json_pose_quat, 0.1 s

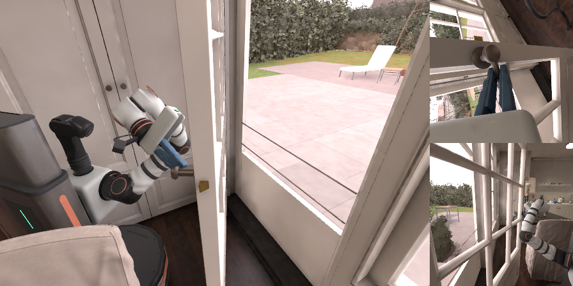R -19 -470 929, -29 -81 -50, -32 58 -75, 10. Camera -361 -701 1211, 82 31 -48, 34 -94 -4
{"arm": {"position": [-0.019, -0.470, 0.929], "rotation": [0.207, 0.079, -0.864, 0.453], "gripper": 0.010}}

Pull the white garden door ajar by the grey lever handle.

{"arm": {"rotation": [0.206, 0.078, -0.864, 0.453], "gripper": 0.040}}
